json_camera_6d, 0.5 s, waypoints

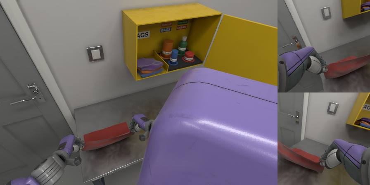R -34 187 756, -41 61 68, -37 -79 49, 0, tips 14 40 124, 22 50 126, 6 49 125, -13 47 122. L -266 248 684, 22 44 87, 37 79 -49, 0, tips 17 -45 124, 22 -56 127, 4 -47 125, -13 -47 121. Base. Camera 824, 2 -71 -70
{"right": {"position": [-0.034, 0.187, 0.756], "rotation": [-0.837, 0.045, -0.546, -0.365, -0.789, 0.495], "gripper": 0.000, "thumb": [0.014, 0.040, 0.124], "index": [0.022, 0.050, 0.126], "middle": [0.006, 0.049, 0.125], "ring": [-0.013, 0.047, 0.122]}, "left": {"position": [-0.266, 0.248, 0.684], "rotation": [0.901, -0.433, -0.011, 0.372, 0.786, -0.493], "gripper": 0.000, "thumb": [0.017, -0.045, 0.124], "index": [0.022, -0.056, 0.127], "middle": [0.004, -0.047, 0.125], "ring": [-0.013, -0.047, 0.121]}, "base": [0.000, 0.000, 0.000]}

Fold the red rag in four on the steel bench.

{"right": {"position": [-0.023, 0.232, 0.759], "rotation": [-0.845, 0.029, -0.534, -0.371, -0.750, 0.548], "gripper": 0.000, "thumb": [0.021, 0.079, 0.101], "index": [0.018, 0.024, 0.111], "middle": [0.005, 0.037, 0.118], "ring": [-0.013, 0.048, 0.122]}, "left": {"position": [-0.254, 0.293, 0.687], "rotation": [0.896, -0.445, 0.000, 0.372, 0.749, -0.549], "gripper": 0.000, "thumb": [0.021, -0.084, 0.101], "index": [0.019, -0.028, 0.113], "middle": [0.005, -0.035, 0.118], "ring": [-0.013, -0.047, 0.121]}, "base": [0.000, 0.000, 0.000]}
